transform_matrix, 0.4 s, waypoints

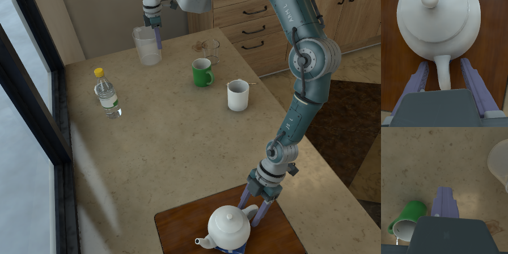R 199 -290 167, 0 0 -100, -8 -100 0, 0. L 155 460 56, 37 9 -93, 24 -97 0, 48. Camera 375 841 862, -16 -67 -72, -95 31 -8
right matrix: 0.997 -0.082 -0.002 0.199 -0.082 -0.997 0.004 -0.290 -0.002 -0.004 -1.000 0.167; gripper: 0.000
left matrix: 0.900 0.236 0.367 0.155 0.219 -0.972 0.087 0.460 0.377 0.002 -0.926 0.056; gripper: 0.048

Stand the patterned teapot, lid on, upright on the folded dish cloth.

left matrix: 0.900 0.236 0.367 0.128 0.219 -0.972 0.087 0.455 0.377 0.002 -0.926 0.122
